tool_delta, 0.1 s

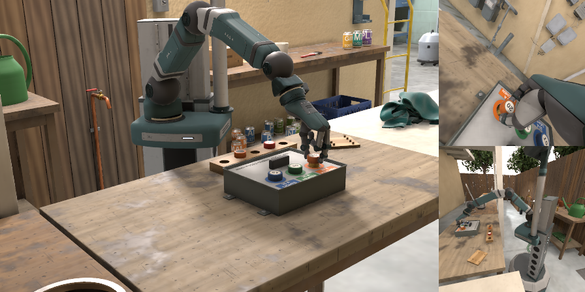R 216 426 1238, -1 100 -1, 60 0 -80, 17, tips 16 25 124, 16 69 125, 7 45 63. Base. Camera 511, -1 30 95, 100 3 0

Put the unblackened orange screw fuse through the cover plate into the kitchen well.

R500500501500500500501t500496500i500504500m500500502
